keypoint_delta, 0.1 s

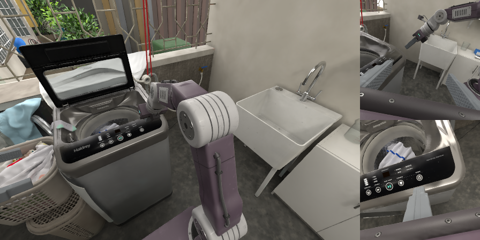R -156 477 542, -37 82 43, 86 12 50, 0. L -377 320 189, 64 32 69, 74 -1 -68, 110. Camera 1612, 0 67 75, 100 0 0

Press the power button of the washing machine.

R471541524497499499503497507 L500500500500500500500500500
